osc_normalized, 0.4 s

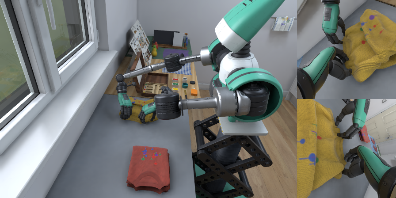R 577 -97 20, 21 20 -96, -69 72 0, 29, tips 15 25 124, 21 69 126, 4 69 125, -13 69 122, -27 71 109. L 432 -88 15, 0 0 -100, -99 -13 0, 31, tips 15 -24 123, 21 -71 125, 4 -71 125, -13 -66 122, -28 -68 109. Base. Camera 356 834 783, 7 -83 -56, -99 -11 4

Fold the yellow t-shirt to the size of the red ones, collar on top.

[0.008, 0.003, -0.022, 0.000, 0.000, 0.000, 0.38, 0.000, 0.000, 0.000, 0.000, 0.000, 0.000, 0.000, 0.000, 0.000, 0.000, 0.000, 0.000, 0.000, 0.000, 0.000, 0.000, 0.000, 0.000, 0.000, 0.000, 0.000, 0.31, 0.000, 0.002, 0.006, 0.000, -0.003, 0.006, 0.000, 0.000, 0.000, 0.000, 0.000, 0.000, 0.000, 0.000, 0.000, 0.000, 0.000, 0.000]
